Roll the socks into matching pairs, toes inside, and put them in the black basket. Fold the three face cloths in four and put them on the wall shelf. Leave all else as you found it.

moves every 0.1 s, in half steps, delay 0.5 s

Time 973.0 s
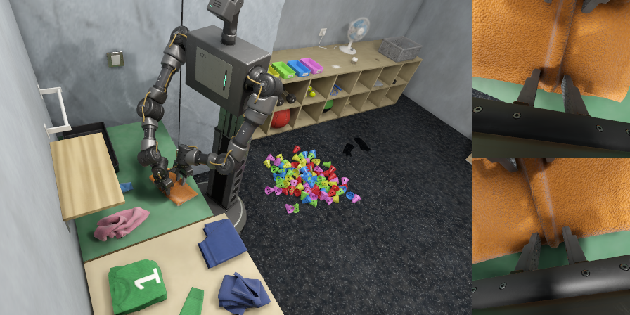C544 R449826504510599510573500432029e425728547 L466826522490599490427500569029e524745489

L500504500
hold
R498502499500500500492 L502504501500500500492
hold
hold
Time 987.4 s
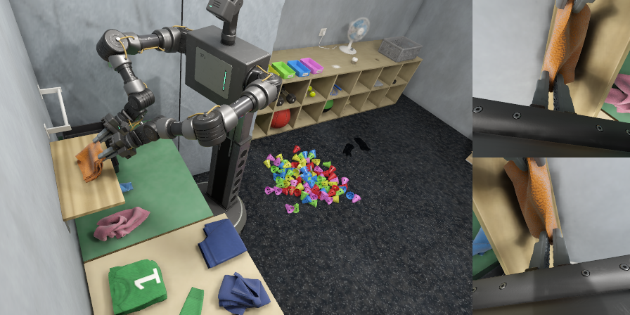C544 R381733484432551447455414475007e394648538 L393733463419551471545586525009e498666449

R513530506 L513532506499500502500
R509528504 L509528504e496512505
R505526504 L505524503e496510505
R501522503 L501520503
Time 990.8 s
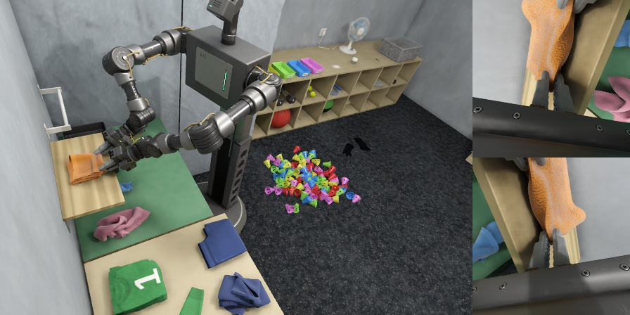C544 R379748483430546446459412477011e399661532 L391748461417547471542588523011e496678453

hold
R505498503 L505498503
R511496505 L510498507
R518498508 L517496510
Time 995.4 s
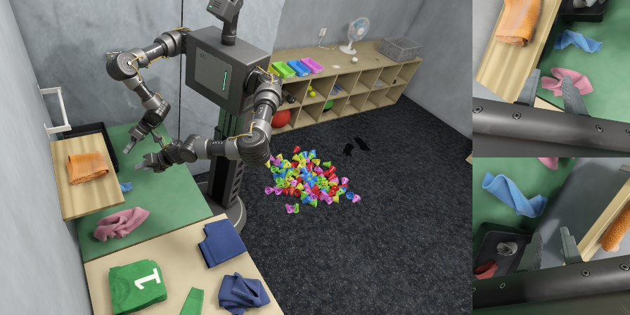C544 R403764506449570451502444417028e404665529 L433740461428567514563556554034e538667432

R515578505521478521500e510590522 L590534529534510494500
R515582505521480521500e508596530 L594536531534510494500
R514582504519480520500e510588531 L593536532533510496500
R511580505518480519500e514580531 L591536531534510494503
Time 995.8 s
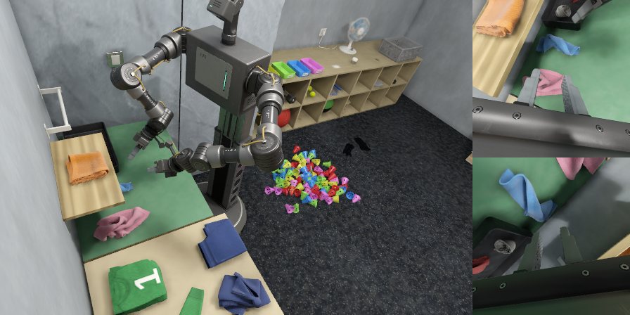C544 R406776508448571453519457412028e407677529 L446743463431566530567543560034e550670431

R509574504517482517500e515568529 L586534529531508495500
R510568502515484516500e514560526 L578530527529508496500
R510558502514486513500e517550521 L569528523524506496500
R508550502512486512500e517540517 L557522520521506497500
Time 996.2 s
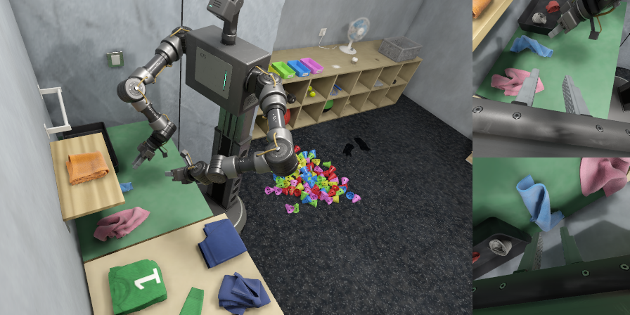C544 R409792509444570456538474411028e410695532 L464749469436559549572526564037e563675432

R506534501509490509500e512526512 L540516514515504496500
R504524502505494504500e507516510 L526512510510504498503
R502510501502498501500e502506505 L513506506
hold
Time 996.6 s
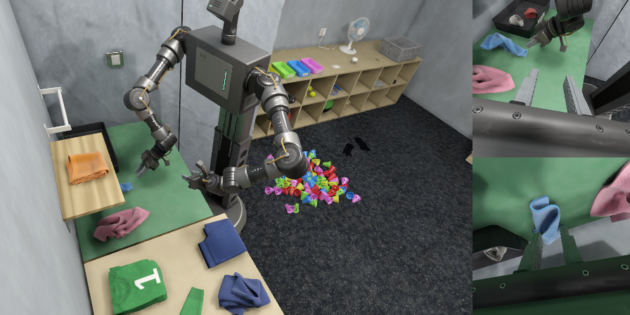C544 R411807509440568457550490414028e413709538 L481756475441549564577509564040e574680435

hold
hold
hold
hold
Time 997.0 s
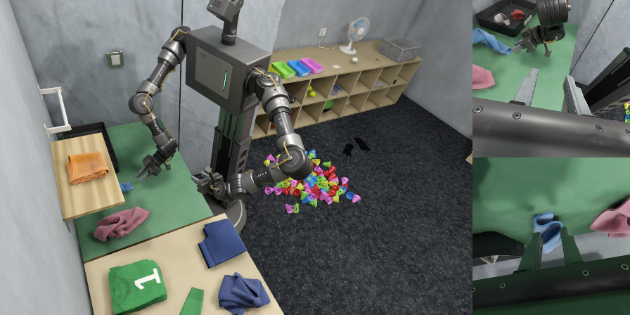C544 R413814509439567458556499417028e416716541 L490759478444543570578501562040e577683436

R496508498
R491516496502500501500e500508504
R485528493e499514511
R480534491504500502500e499516513
R479534488e500514513
R479528488502498501500e499514513
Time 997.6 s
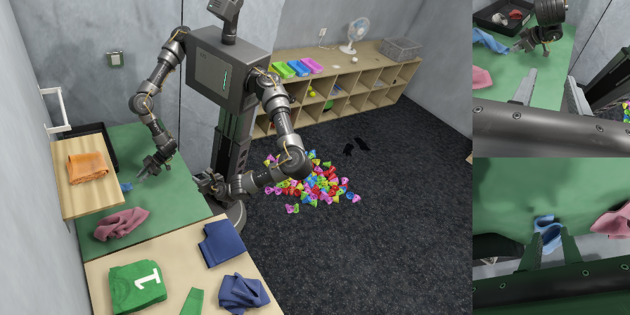C544 R413815510439567458557500418028e416716541 L491760478444542571579500561043e577683436

R479518488e493506510
R477510487500500500497e490502507
R478504485500500500497e491498505
R480504486e491498505
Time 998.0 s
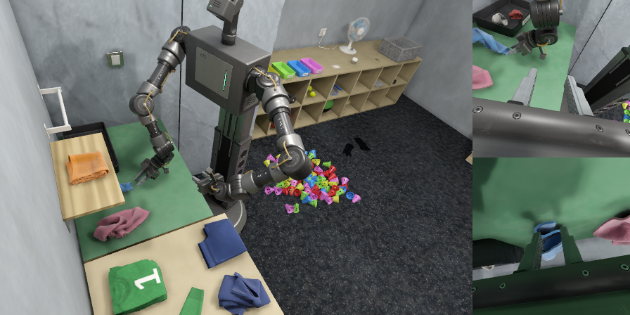C544 R409821508438567459557502418028e416718542 L491760478444542571579500561043e577683436

R485502489e491500505
R491504496e492504507
R496506498e496506509
R497506501e498506508
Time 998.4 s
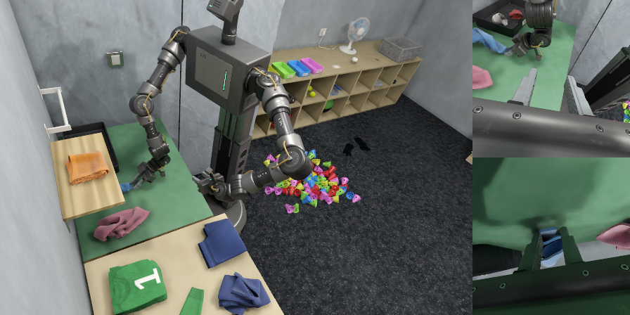C544 R405825505438567459557503418025e415720544 L491760478444542571579500561043e577683436

Re497506505
hold
hold
R500500500
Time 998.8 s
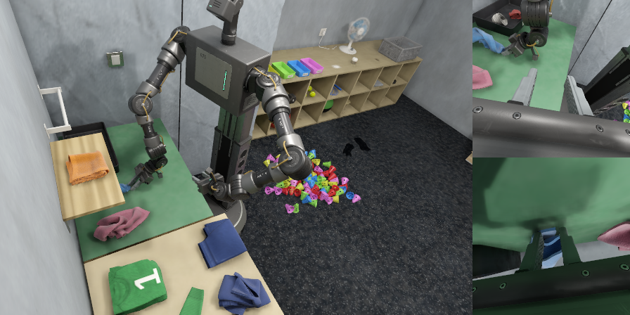C544 R403825503438567459557503418025e413720546 L491760478444542571579500561043e577683436

hold
hold
R500500500500500500496
hold
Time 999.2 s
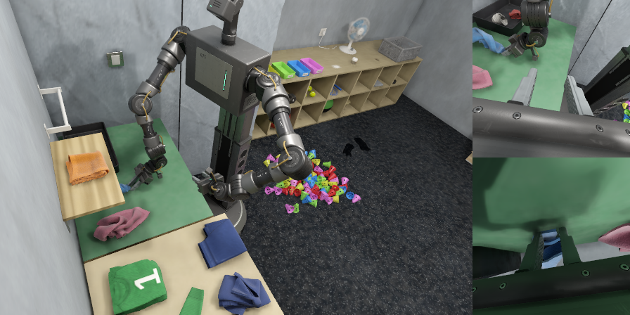C544 R402826503438567459557503418025e413721547 L491760478444542571579500561043e577683436

hold
hold
hold
hold
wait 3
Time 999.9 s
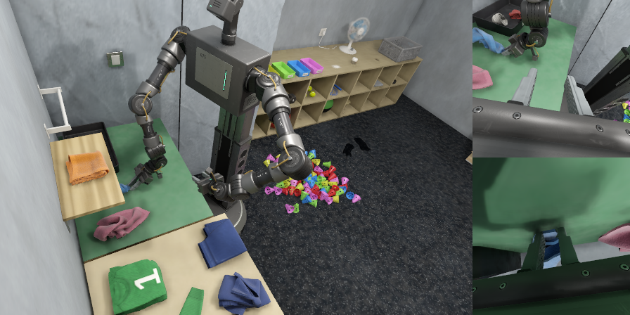C544 R402826503438567459557503418021e413721547 L491760478444542571579500561043e577683436

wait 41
R500500500500500500496
hold
hold
hold
R502500501500500500497
hold
R500500500500500500497
hold
R500500500500500500497
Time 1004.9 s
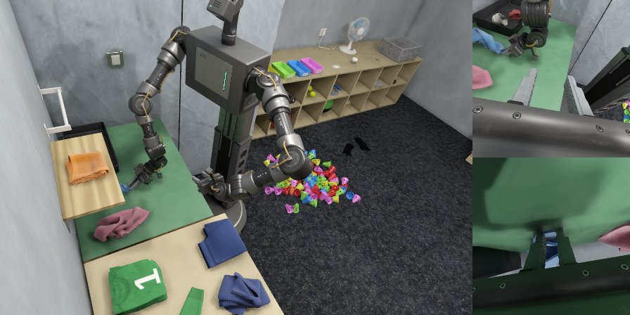C544 R402826503438567459557503418017e413721547 L491760478444542571579500561043e577683436

hold
R500500500500500500497
hold
R500500500500500500506
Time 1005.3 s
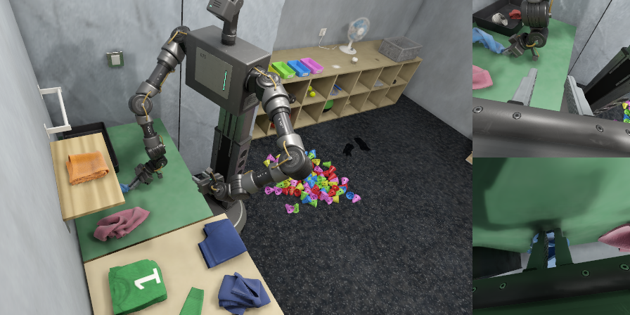C544 R402826503438567459557503418011e413721547 L491760478444542571579500561043e577683436

hold
R500500500500500500504
hold
hold
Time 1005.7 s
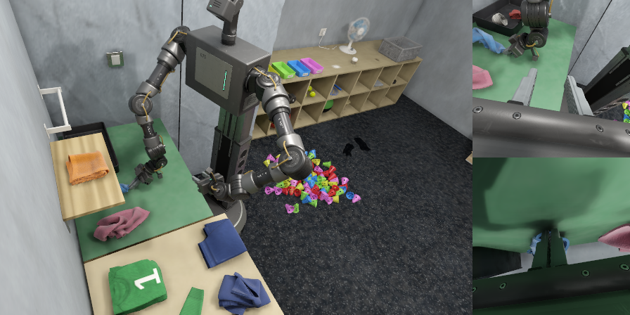C544 R402826503438567459557503418002e413721547 L491760478444542571579500561043e577683436

hold
R499500502500500500495
hold
hold
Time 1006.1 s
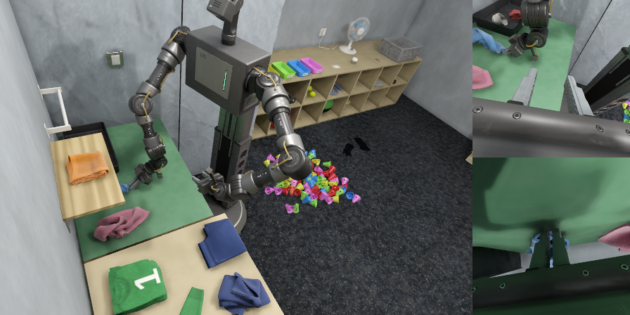C544 R403826503438567459557503418006e413721547 L491760478444542571579500561043e577683436

hold
hold
hold
hold
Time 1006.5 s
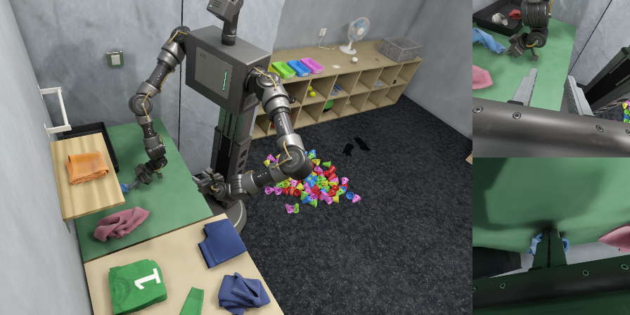C544 R402826503438567459557503418001e413721547 L491760478444542571579500561043e577683436

hold
R504498502
R507496503e492502507
R513494506e490504511
R515492509e488504512
R519490511e490504513
R521490512e489506515
R521490512e491506514
R519492511e491506514
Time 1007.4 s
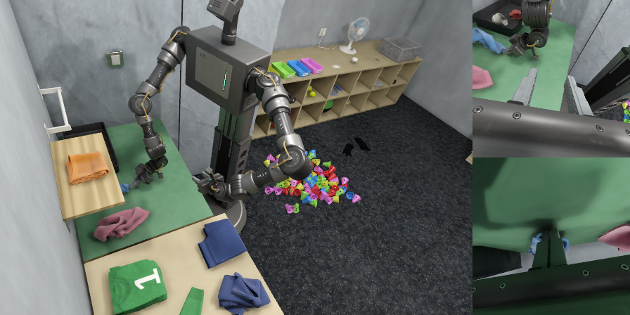C544 R403826504438567459557503418001e413721547 L491760478444542571579500561043e577683436

R514494509
R508496506
hold
R502500501
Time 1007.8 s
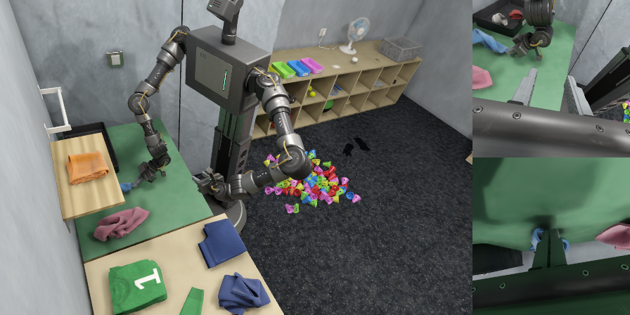C544 R407824506438567459557503418001e410722550 L491760478444542571579500561043e577683436

hold
hold
hold
hold
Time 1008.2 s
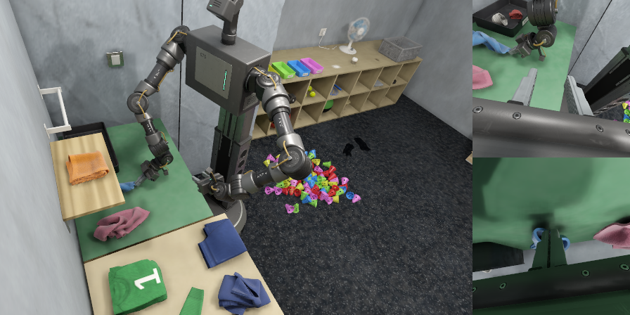C544 R410823507438567459557503418001e409723552 L491760478444542571579500561043e577683436

Re508496488
Re514492480
R503496499
R505494503501500498500
R514488504502500496500
R519482507503500495500
R524476509503498493500
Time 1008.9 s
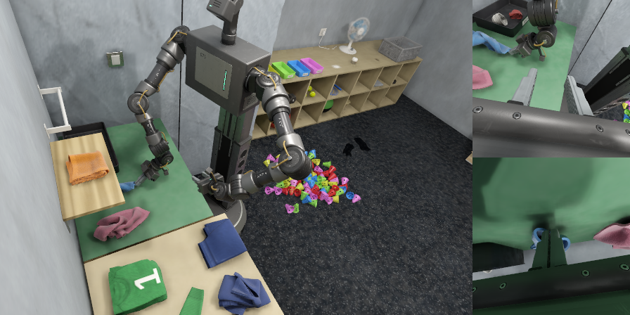C544 R410823508438567459557503418001e410723551 L491760478444542571579500561043e577683436

R528470511505498489500
R532466508506498487500
R532464508508498488500
R532464508508498488500
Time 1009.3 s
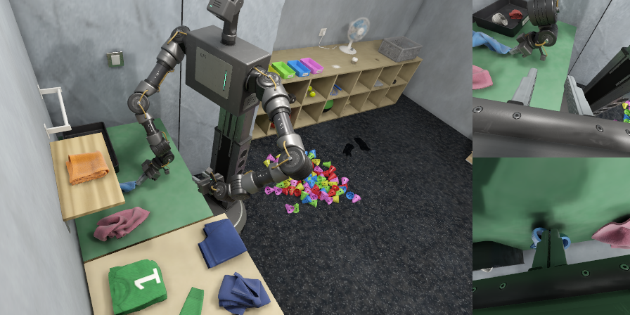C544 R411822508439568459557503418001e410722550 L491760478444542571579500561043e577683436

R530464507506498487500
R526464506506500487500
R522464504507502485500
R521464503509504485500
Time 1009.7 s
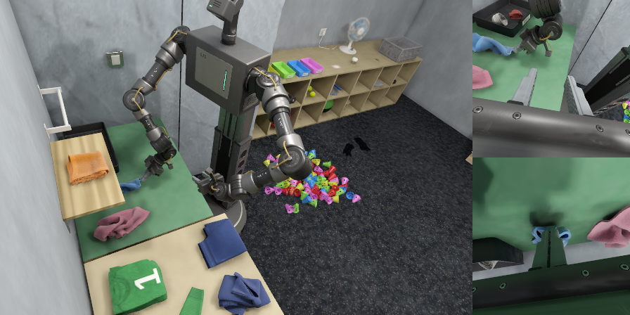C544 R417816510444573461558501419001e405721552 L491760478444542571579500561043e577683436

R520462500508504484500e498480481
R519460502510506483500e495446449
R517456501511506481500e489430444
R518458504514508480500e483434457
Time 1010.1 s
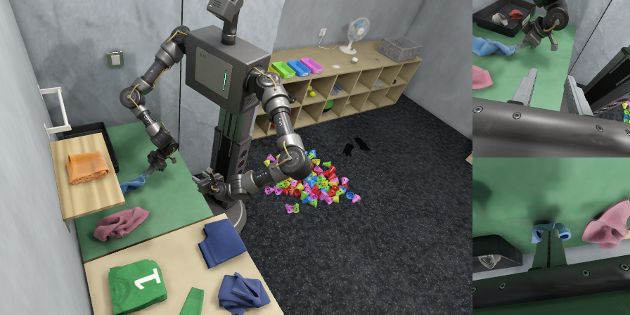C544 R423808511452580465559500420001e402722556 L491760478444542571579500561043e577683436

R519458502515508478500e479438468
R519454502514508475500e476436476
R519452502514508475500e473436483
R519452502514508474500e474434486
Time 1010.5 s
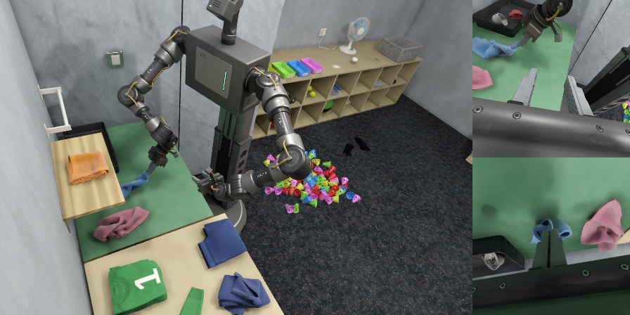C544 R427800512461587471557498418001e401718553 L491760478444542571579500561043e577683436

R519452502514508474500e474434490
R519452502514508474500e475436493
R520450500515508472500e476436495
R517450501515508472500e477438498
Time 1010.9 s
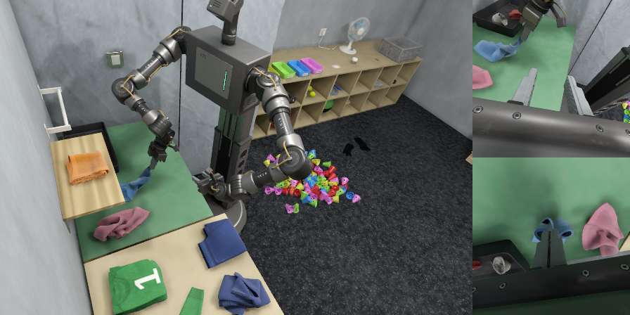C544 R431791512474595481552497415001e397706546 L491760478444542571579500561043e577683436

R517450501514508474500e478440501
R517450501514508474500e480448504
R515452500514508474500
R513452500513510477500
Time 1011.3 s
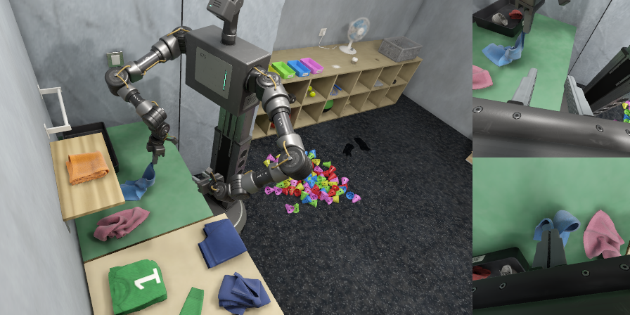C544 R434783512488599490547497412001e392693544 L491760478444542571579500561043e577683436

R513454501509514485500
R509454500505518494500e492470503
R508454497504524502500e498452495
R508452497502526505500e502448490
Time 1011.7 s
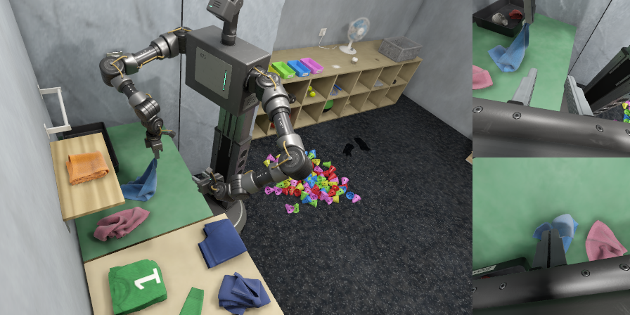C544 R438771513508600502541498409001e388681544 L491760478444542571579500561043e577683436

R508452497501528507500e507450485
R506454496501528507500e508444488 Le502498501
R506454496501528507500e510442487
R505454498501528507500e511452490
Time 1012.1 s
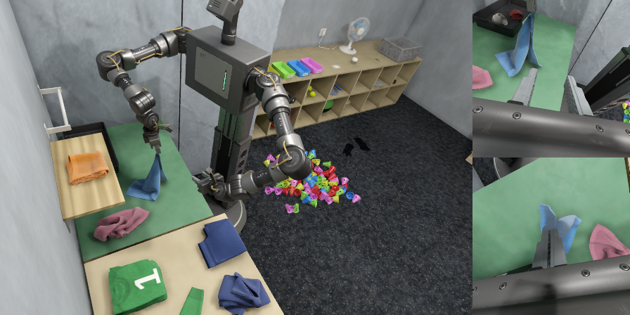C544 R440762513518598506531500405001e385676546 L491760478444542571579500561043e577683436

R505454498499528506500e510454493
R505452498499528506500e518440491
R505454498501528507500e520440490
R505454498501526507500e519450491
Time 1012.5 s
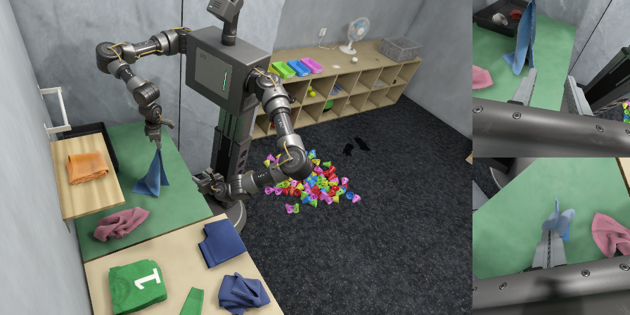C544 R442753512514599504512502401001e386665544 L491760478444542571579500561043e578683436

R503456499501526507500
R503456499499524506500e514456498
R503458499499524506500e519448498
R503460499500522504500e522444499
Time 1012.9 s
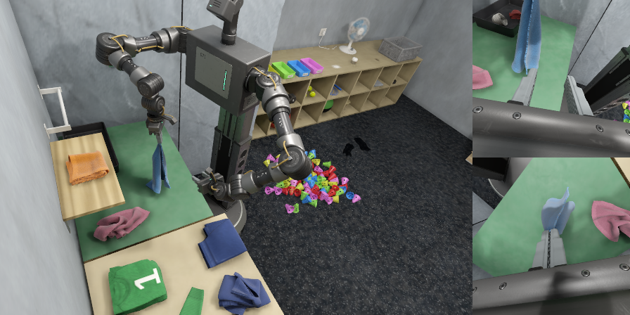C544 R443743511509600501493502400001e388654542 L491760478444542571579500561043e577683436

R502462501502522505500
R501464498502520505500
R500466500500518504500
R500468500501518503500
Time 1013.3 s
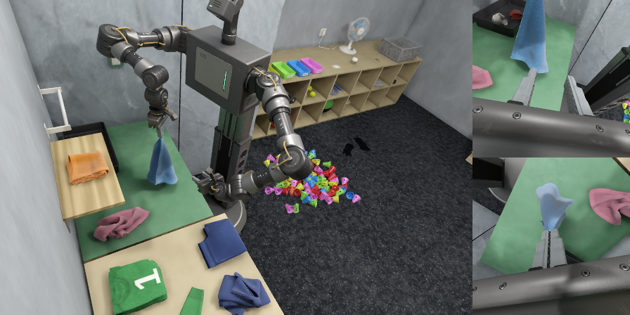C544 R444734511505600500475501403001e392645541 L491760478444542571579500561043e577683436

R499468502499518502500
R500466500500516500500
R499466502500516500500e506468511
R500468500500516500500e509460513
